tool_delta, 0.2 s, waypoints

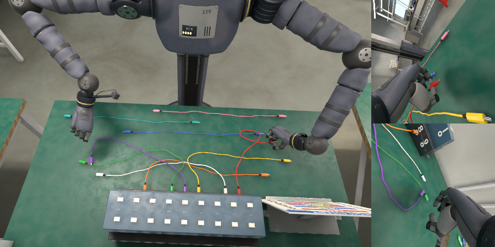R -393 866 432, -42 91 -5, 13 0 -99, 10, tips 17 29 106, 18 64 108, 6 43 74, -10 40 66, -21 39 60. L 379 930 423, -40 91 -9, 21 0 -98, 0, tips 19 -36 105, 19 -57 107, 6 -45 63, -11 -43 55, -22 -42 50. Base. Camera 1760, 2 87 49, 100 -2 0

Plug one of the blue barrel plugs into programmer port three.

R500500500500500500501t500500500i500500500m500500499r500500500l501500499 L534511496502500505499t503481488i504519486m500501500r500500500l500500500 B500500500
